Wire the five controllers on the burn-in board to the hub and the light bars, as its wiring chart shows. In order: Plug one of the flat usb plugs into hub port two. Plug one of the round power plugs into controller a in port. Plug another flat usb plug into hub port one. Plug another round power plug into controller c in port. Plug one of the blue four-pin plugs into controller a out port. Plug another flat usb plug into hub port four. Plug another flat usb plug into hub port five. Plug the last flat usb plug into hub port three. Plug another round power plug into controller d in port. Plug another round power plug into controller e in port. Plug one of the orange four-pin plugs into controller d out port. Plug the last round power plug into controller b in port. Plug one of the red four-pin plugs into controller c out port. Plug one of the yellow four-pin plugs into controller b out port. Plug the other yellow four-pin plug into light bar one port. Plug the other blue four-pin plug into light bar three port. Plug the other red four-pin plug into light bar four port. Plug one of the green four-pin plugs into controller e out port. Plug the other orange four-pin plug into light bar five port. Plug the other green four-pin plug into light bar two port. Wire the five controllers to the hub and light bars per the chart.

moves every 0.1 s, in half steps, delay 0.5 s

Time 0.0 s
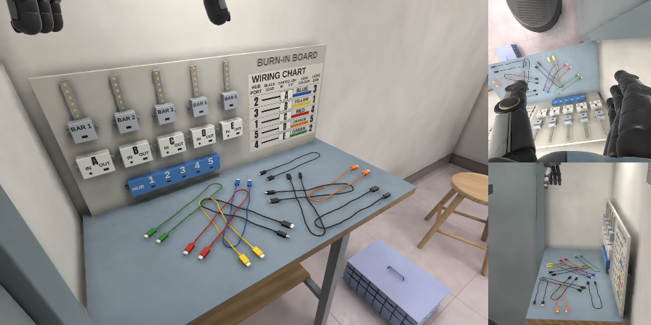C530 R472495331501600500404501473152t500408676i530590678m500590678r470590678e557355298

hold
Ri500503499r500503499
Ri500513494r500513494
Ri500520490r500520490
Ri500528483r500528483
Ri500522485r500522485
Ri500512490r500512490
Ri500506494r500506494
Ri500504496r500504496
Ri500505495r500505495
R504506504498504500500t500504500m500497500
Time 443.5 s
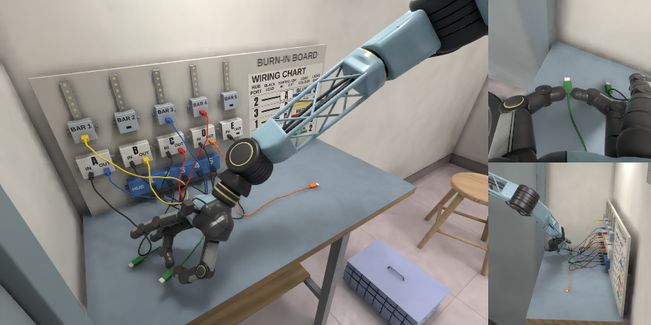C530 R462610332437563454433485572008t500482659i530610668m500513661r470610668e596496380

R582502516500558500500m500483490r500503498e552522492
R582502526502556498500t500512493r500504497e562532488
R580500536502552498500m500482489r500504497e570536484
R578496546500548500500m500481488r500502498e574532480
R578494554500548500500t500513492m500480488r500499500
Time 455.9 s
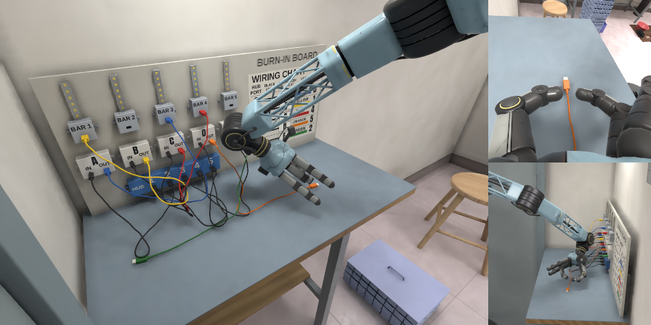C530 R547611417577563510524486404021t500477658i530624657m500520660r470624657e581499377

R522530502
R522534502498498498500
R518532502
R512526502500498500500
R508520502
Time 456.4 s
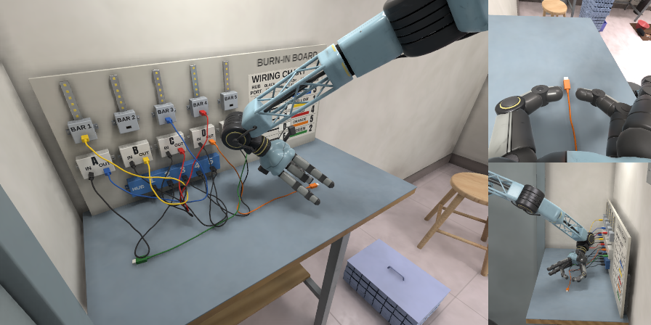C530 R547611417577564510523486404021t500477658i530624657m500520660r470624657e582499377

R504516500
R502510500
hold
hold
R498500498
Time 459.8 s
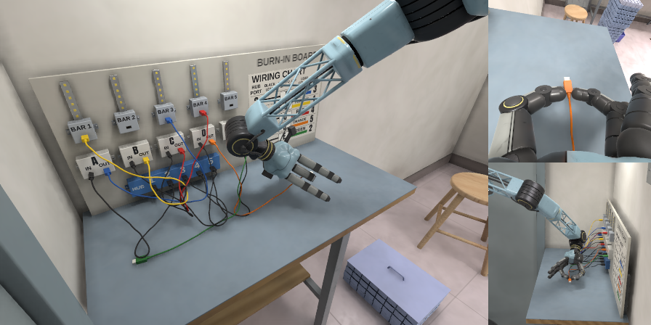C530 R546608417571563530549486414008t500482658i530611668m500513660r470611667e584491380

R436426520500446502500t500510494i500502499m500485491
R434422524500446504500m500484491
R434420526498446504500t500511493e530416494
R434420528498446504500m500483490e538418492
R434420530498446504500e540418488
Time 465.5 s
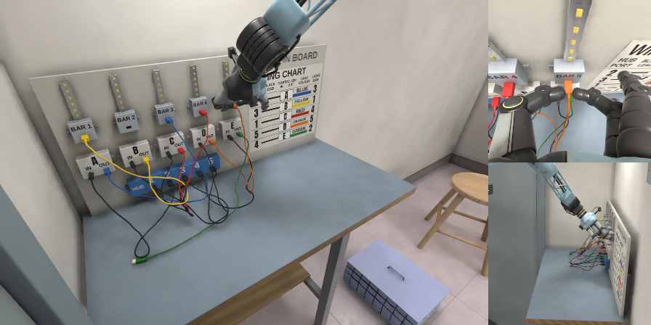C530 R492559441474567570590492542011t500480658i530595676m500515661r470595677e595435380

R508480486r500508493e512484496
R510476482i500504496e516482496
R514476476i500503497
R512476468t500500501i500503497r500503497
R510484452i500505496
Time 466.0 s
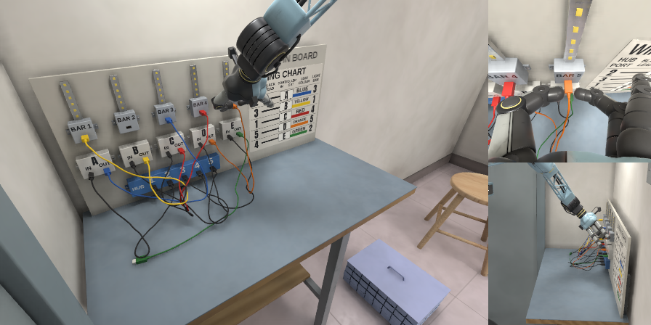C530 R493559441474567570590492542016t500479657i530617664m500518661r470616664e595435380

R510494438
R510504426i500503497r500504496
R510510418e504506502
R510512412
R510514410
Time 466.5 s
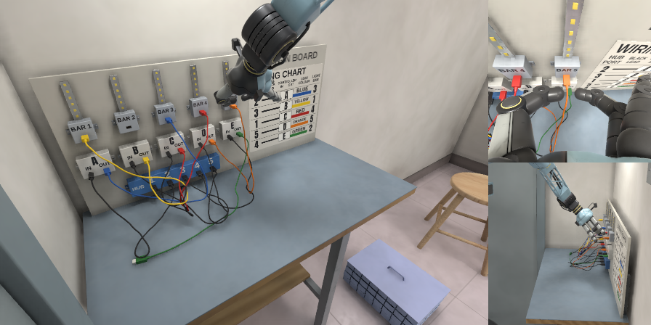C530 R495554436474567570590492542016t500479657i530621660m500519661r470622660e599429378

R504516412
R500520412498504498500
R492528416494514498500e450528506
R478536418488524496500e432546508
R462550424480536494500
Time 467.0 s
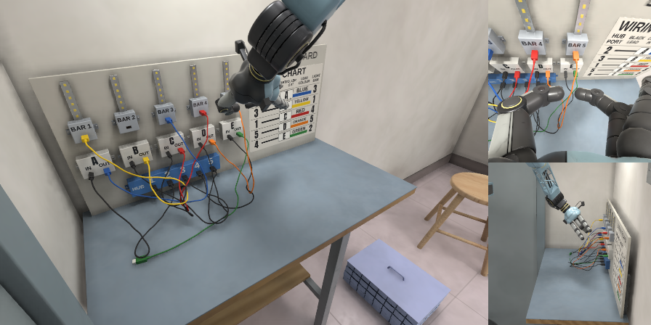C530 R498554415474567570590492542017t500479658i530625657m500519661r470622659e600428378

R450560430476546494500
R442568430472550496500
R440570428470552498500
R442568430470554502500e422600490
R444568432472554504500e438604490
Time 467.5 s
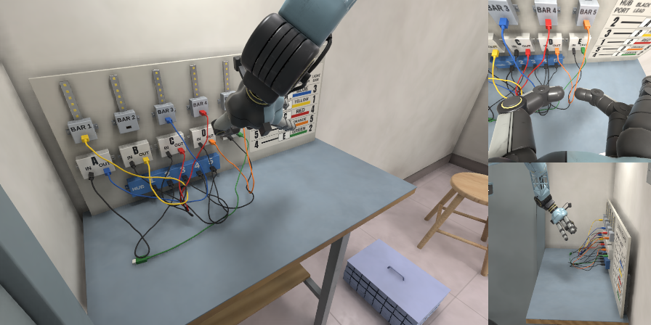C530 R498560391481570569594492534017t500479658i530625657m500519661r470622659e590435379

R444570432472552508500
R444570434472552512500
R442568440474552514500
R438566450476552516500
R430564466478552520500
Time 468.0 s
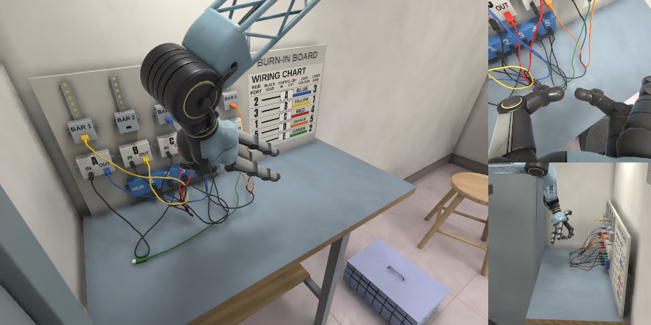C530 R484578372510585551599494490017t500479658i530625657m500519661r470622659e566457378

R422560482480552522500e488584480
R416556496482550524500e492580480
R416552506486546524500e492570478
R430542508490538522500
R450530506494528518500
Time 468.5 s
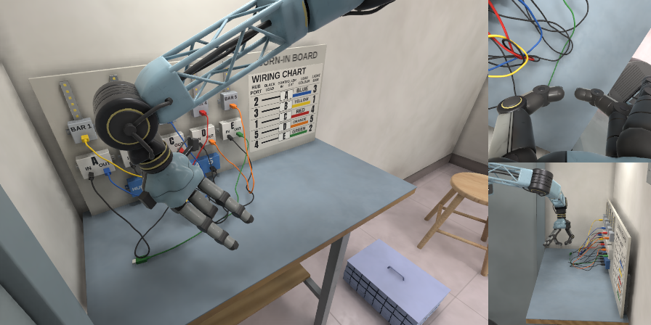C530 R468596355520596521583494445017t500479658i530625657m500519661r470622659e555483373

R470516506498516514500
R486506504500506508500
hold
R498500502
hold
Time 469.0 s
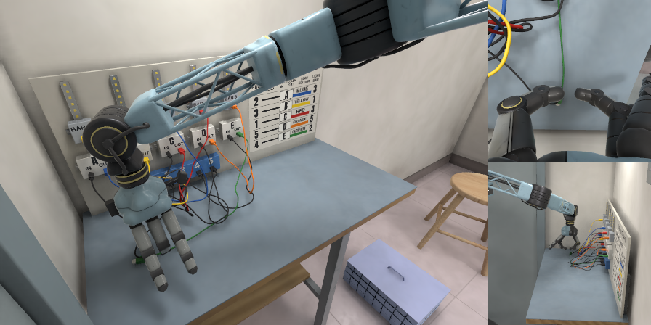C530 R449610352508600500554495416017t500479658i530625657m500519661r470622659e550502367

hold
R504508502
R506520502
R506530502
R506534500
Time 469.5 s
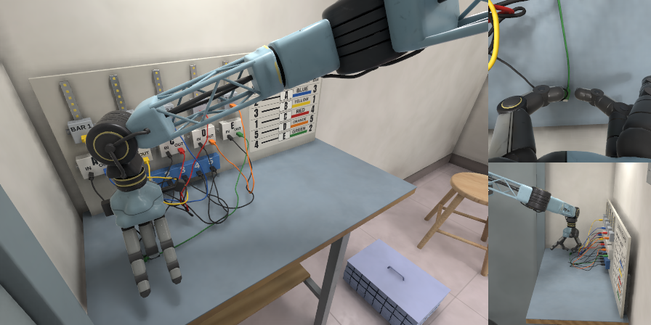C530 R443614352501600497545497411017t500479658i530625657m500519661r470622659e550505366

R504530500
R502522500
R502516500
R502514500
hold
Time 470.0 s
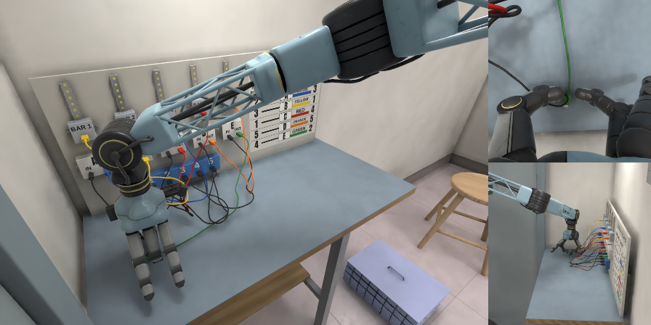C530 R444618353501600497546497411017t500479658i530625657m500519661r470622659e550506365

R502506498
R502506498t500499501
hold
hold
R502506498
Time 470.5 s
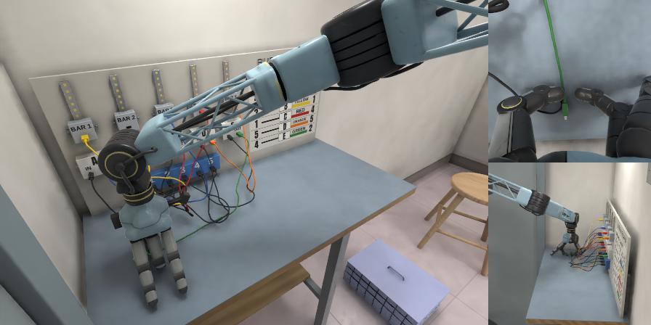C530 R444623353501600497546497411016t500479657i530625657m500519661r470622659e550509364

R502508498
Rt500498502
Rt500498503
Rm500501499
hold
Rt500499503m500498500r500503497
Rt500503502m500495500
hold
Rt500498501m500495500r500503497
Rm500495500
Rm500495500
Rm500495500
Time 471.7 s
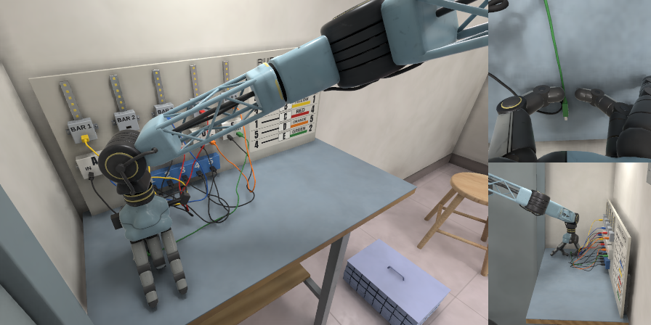C530 R444623353501600498546498411015t500480657i530625657m500518660r470622660e550509364

Rm500495500
Rm500495500
Rm500495500
Rt500499502m500498500
Rt500505500i500497503m500493496r500502498
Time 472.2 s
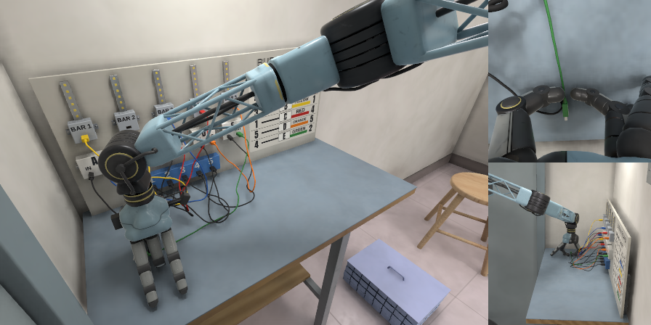C530 R444624353501600498546498411008t500480656i530625657m500511660r470621660e550509364

Rt500513495i500493506m500482487r500499500
R502502498t500520491i500493506m500473478r500496503
R504494496t500521489i500492506m500473477r500494504
R506486496i500492506m500473478r500494505
R508482494500498500500i500492506r500495503
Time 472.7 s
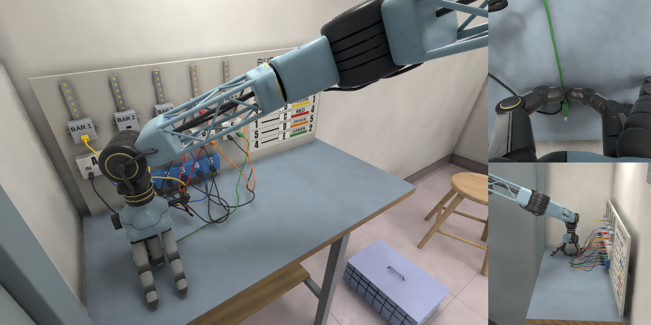C530 R444624353501600498546498411002t500480656i530625657m500505660r470621661e550509364

R518484488500490500500t500519489i500492505m500471477r500498501
R528488480500482500500i500492505r500498501
R542494472500472500500t500519489i500492505r500494504
R554498466500462500500i500492505r500493504e540496518
R560500464500460498500t500520488i500492504m500474477r500495503
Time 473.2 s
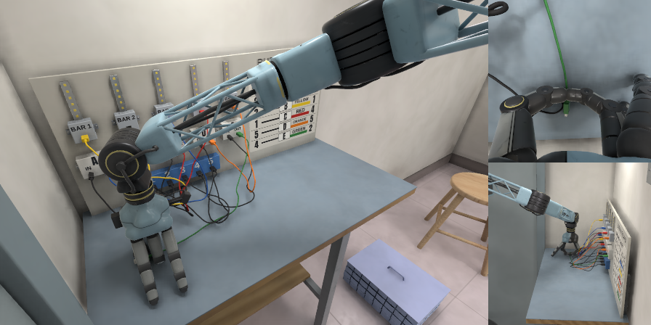C530 R445622353501600497546497411000t500485655i530614665m500501657r470610669e551509365

R564500466498460498500
R564500470498460498500t500518489i500494503m500476479r500495502
R566500474498462498500t500514491i500491504m500480483r500492504
R562500480500468500500t500510494i500491504m500485488r500491504
R556500490500474500500t500506496i500491504m500491492r500491504e540490514
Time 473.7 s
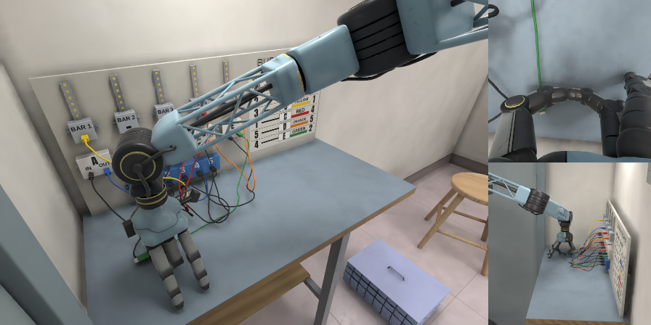C530 R455620346501600498566498425000t500486656i530602673m500501658r470603673e558506369

R546500506498482498500t500502498i500491503m500496496r500491504e538492512
R534502520498492498500t500498500i500491503m500501499r500491503e528496508
R520502522t500495501i500499500m500505501r500498500
R510502512500500500500i500510496r500508496
R504502506i500517493m500503501r500516493
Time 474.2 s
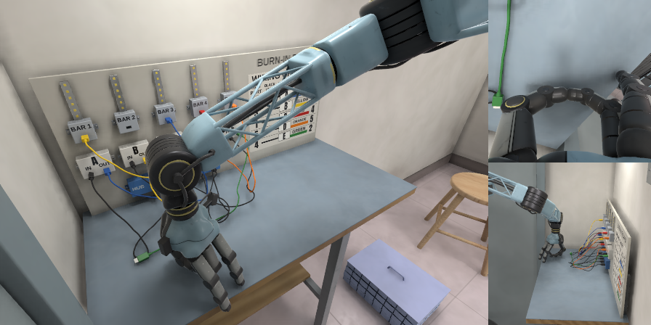C530 R472620339502600499587498451000t500486656i530591678m500503658r470595677e569502374

Rt500507496i500519491m500489493r500518491
Rt500516491i500512494m500476483r500511494
Rt500521487i500502499m500472477r500502499
R498500502t500496503i500516489m500514505r500516489
R486496508500506500500t500491503i500516489m500518505r500516489
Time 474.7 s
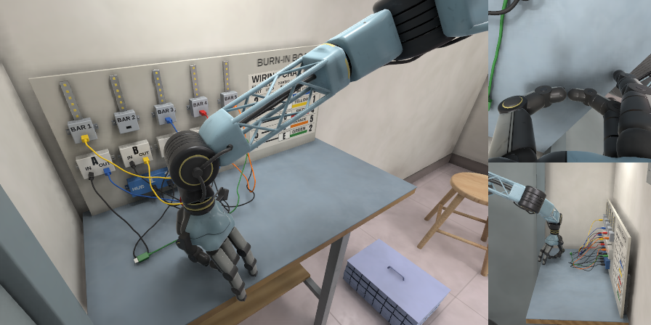C530 R479620342503600498590497456003t500482656i530590678m500508658r470591678e576500376

R470490516500512500500t500489503i500516489m500520505r500516489
R450486526500520498500t500492502i500510492m500512503r500509493
R432484532498528498500t500496501m500504501r500505496
R424486536498532498500t500499501
R422488538500532500500t500501501m500499500e446512480
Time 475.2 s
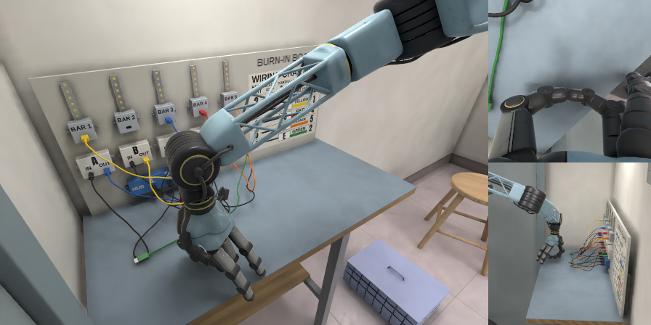C530 R479620343503600498590497456000t500485655i530611668m500506656r470611667e576500376

R424492538500532500500
R428498538500530500500m500499500
R438500532500526500500t500501500m500499500
R452500524500520500500
R472500516500512502500m500499500
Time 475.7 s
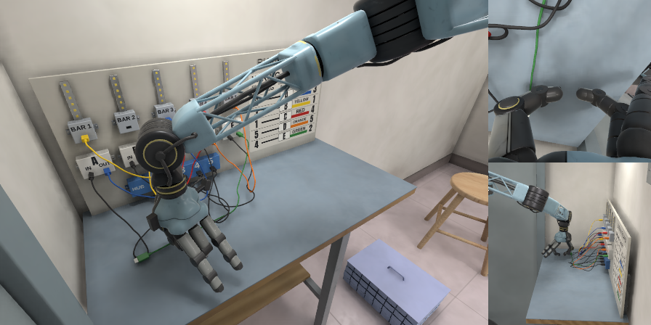C530 R463616350504600496577494437022t500476657i530624658m500521660r470624657e566501373

R486498508502506502500t500501500m500499500
hold
hold
hold
R502508498500496500500
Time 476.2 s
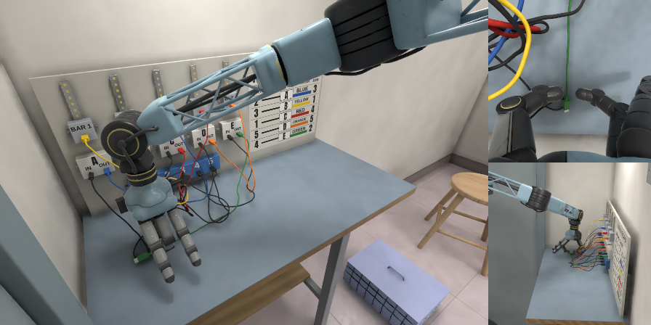C530 R446616359504600494560493420020t500477658i530624658m500520660r470625657e551504367

R504516496500494500500
R504524494500494500500
R504524494500494500500
R504522496
R502518498500498502500
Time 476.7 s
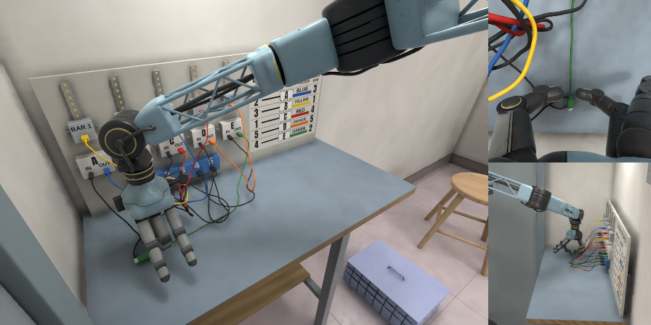C530 R445616359503600495559494419018t500478658i530624658m500519660r470625657e550504366

R502514500
R502510500
R500506500
R500504498
R500504498
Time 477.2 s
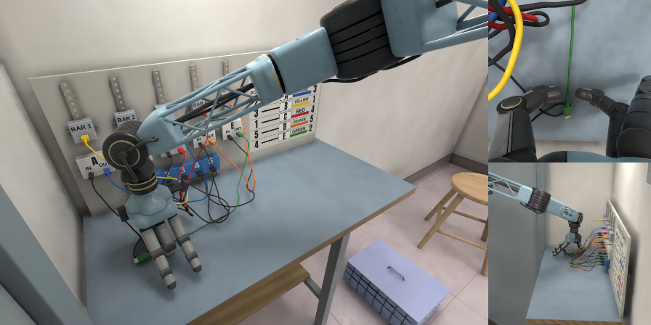C530 R446622358504600495563493422018t500478658i530624658m500519660r470625657e549506365

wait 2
Rt500502501m500496500
Rt500504501m500495500
Rm500495500
Rt500504501m500495500
Rt500503501m500495500
Rt500503501m500495500
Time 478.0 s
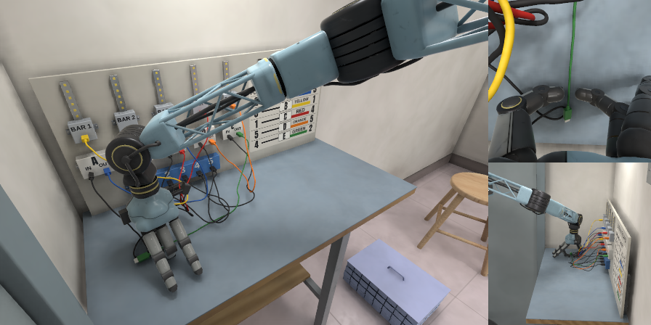C530 R446623358503600495563494422017t500479657i530624658m500519660r470625657e550507365

Rt500504500m500495500
Rt500504500m500496500
Rt500504500m500495500
Rt500504500m500494499
Rt500504500
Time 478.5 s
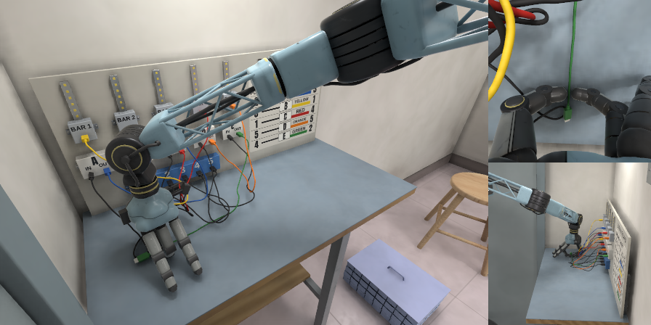C530 R446623358503600495563494422006t500483658i530624658m500513660r470625657e550507365

Rt500500499m500498499
Rt500508495i500499501m500486491r500498502
Rt500516489i500495504m500474480r500495505
Rt500521485i500491507m500467471r500492506
Ri500492507m500467472r500492507
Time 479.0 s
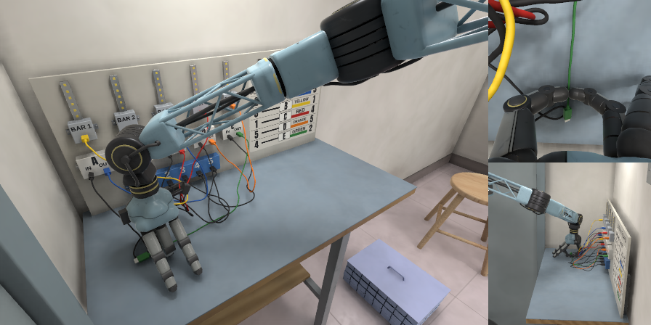C530 R446623358503600495563494422000t500487658i530624658m500507661r470625657e550507365

R502500498498500498500i500492506r500492506
R502498498496500496500i500492506r500492506
R508496494496498496500i500492505r500492505
R516492488494494496500i500492505r500492505
R530492478496488496500i500493504r500492505
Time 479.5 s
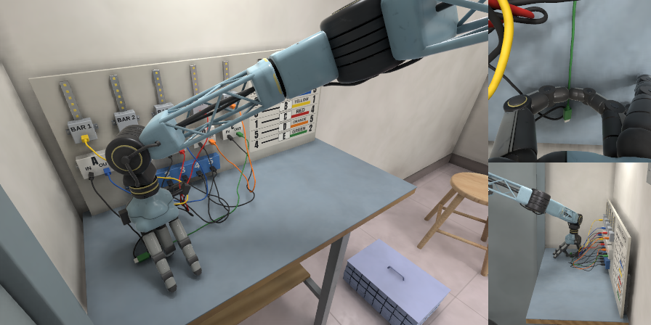C530 R446623358503600495563494422000t500488657i530618663m500506660r470618663e550508365

R542496470498484498500i500493504r500492505e532500514
R552500466498480498500i500494503e542504516
R554500464498478498500i500495503e540500516
R554500466500478500500i500496502e538492518
R556500466500476500500i500496501e538490518
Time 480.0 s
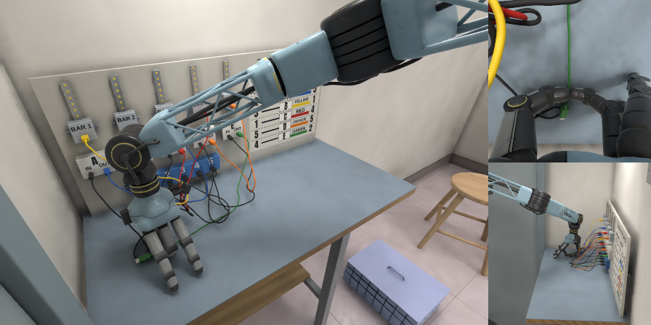C530 R449622356506599491565489425000t500488657i530606671m500506660r470607670e550507365

R558500468500474498500t500521485i500498500
R558500468498472498500i500498501
R552500478498476498500i500498501
R548500494500484498500
R540500508500492500500
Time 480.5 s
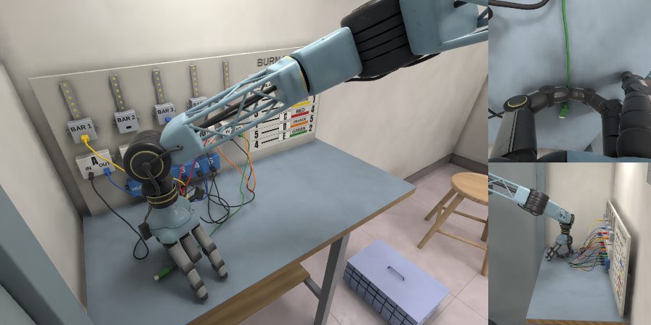C530 R463622347508599493578489439000t500488657i530598675m500506660r470600675e560506369

R534500522
R522500524498502500500
R512500516
R506500506
R502500502
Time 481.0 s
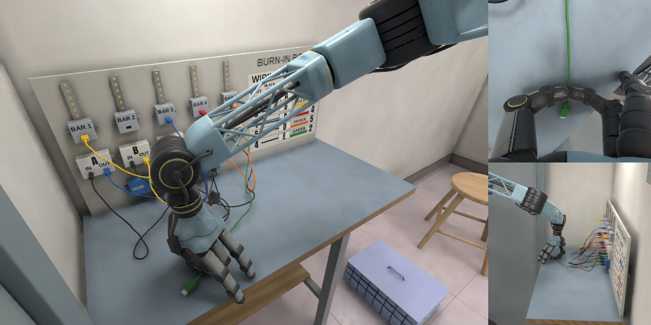C530 R477622342510599495589489456000t500488657i530595676m500506660r470600675e569503374

hold
hold
hold
Rt500519487i500503499m500471476r500502498
Rt500508494i500506497m500486488r500512493
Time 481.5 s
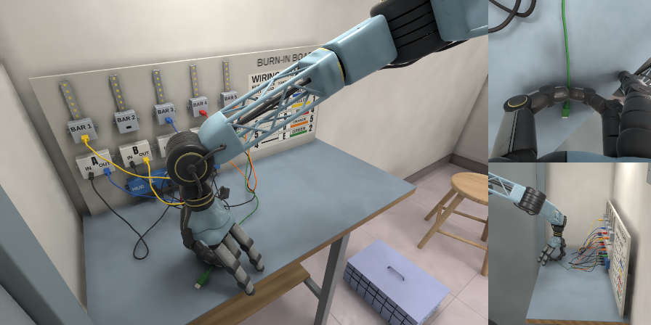C530 R481622346510599494589489455000t500488657i530595676m500506660r470600675e575502375

Rt500496499i500517490m500505497r500519487
Rt500492501i500521487m500512500r500520486
Rt500491501i500521486m500513500
Ri500515489m500510502r500509492
Rt500497501m500503501
Rr500504496
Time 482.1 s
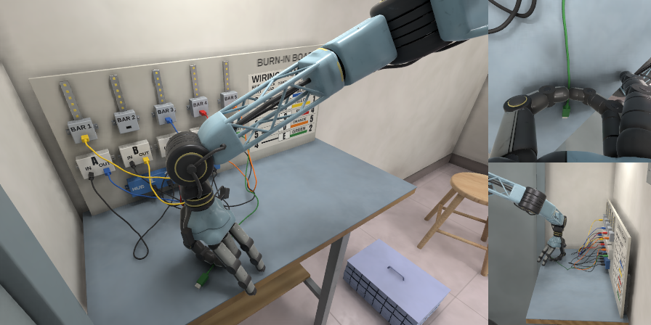C530 R481622346510599494589489455000t500488657i530599674m500507660r470607671e574502375

R500496500t500497500m500502500
R500488500t500498500i500501499e504496502
R500476500502498498500e502492502
R500468498502494498500e498484504
R500468496504484498500r500505496
